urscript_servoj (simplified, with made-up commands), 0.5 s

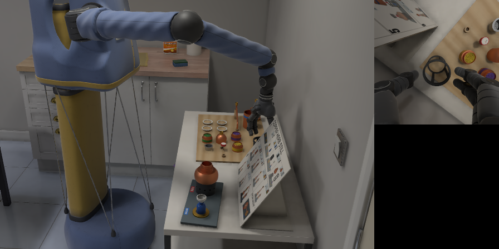R joints 100 20 -121 80 -64 13 7, 884 -116 126, -1 0 -100, -80 60 0, 82, tips 0 -53 176, 15 51 178, -15 52 178. Torso joints 780. Base. Camera 1086 -1845 994, -28 86 -43, 95 32 2
servoj([1.7395, 0.3512, -2.1092, 1.4007, -1.1251, 0.2330, 0.1268])
rq_move(117)
set_thumb([0.000, -0.053, 0.176])
set_index([0.015, 0.051, 0.178])
set_middle([-0.015, 0.052, 0.178])
set_torso([0.780])
set_base([0.000, 0.000, 0.0000])

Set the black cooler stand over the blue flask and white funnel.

servoj([1.7172, 0.3534, -2.1100, 1.3988, -1.1045, 0.2067, 0.1273])
rq_move(116)
set_thumb([0.000, -0.054, 0.176])
set_index([0.015, 0.052, 0.178])
set_base([0.000, 0.000, -0.0001])
